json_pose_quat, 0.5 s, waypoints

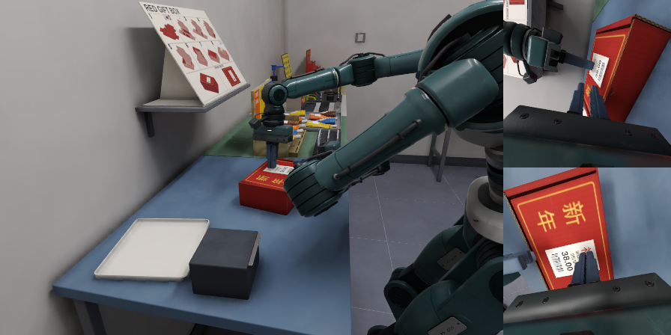R 532 19 87, -2 13 -99, 99 10 -1, 1. L 433 37 107, 97 6 -22, -22 0 -97, 12. Base. Camera 67 802 453, 53 -76 -38, -83 -55 -4
{"right": {"position": [0.532, 0.019, 0.087], "rotation": [0.052, -0.668, -0.741, -0.043], "gripper": 0.001}, "left": {"position": [0.433, 0.037, 0.107], "rotation": [0.457, -0.568, 0.538, -0.424], "gripper": 0.012}, "base": [0.000, 0.000, 0.000]}

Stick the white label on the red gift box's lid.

{"right": {"position": [0.490, 0.014, 0.081], "rotation": [0.054, -0.668, -0.741, -0.044], "gripper": 0.020}, "left": {"position": [0.449, 0.140, 0.138], "rotation": [0.373, -0.571, 0.615, -0.396], "gripper": 0.040}}
